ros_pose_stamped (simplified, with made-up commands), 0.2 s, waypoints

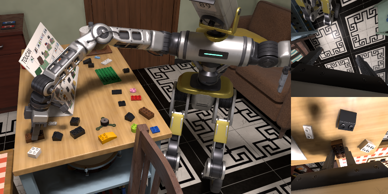R 526 -613 844, 21 -27 -94, 79 62 0, 31. L 270 300 1027, 0 0 -100, 0 100 0, 110. Base. Camera 1116 -65 1509, -80 -17 -57, -23 97 2
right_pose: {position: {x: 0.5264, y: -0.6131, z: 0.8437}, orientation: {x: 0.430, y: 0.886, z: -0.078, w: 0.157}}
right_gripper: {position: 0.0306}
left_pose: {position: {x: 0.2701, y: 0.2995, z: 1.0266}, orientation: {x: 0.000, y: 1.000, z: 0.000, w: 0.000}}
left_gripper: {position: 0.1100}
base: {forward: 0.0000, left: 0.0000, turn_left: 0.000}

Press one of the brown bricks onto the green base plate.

right_pose: {position: {x: 0.5255, y: -0.6113, z: 0.8487}, orientation: {x: 0.428, y: 0.886, z: -0.078, w: 0.157}}
right_gripper: {position: 0.0186}
base: {forward: 0.0000, left: 0.0001, turn_left: 0.000}
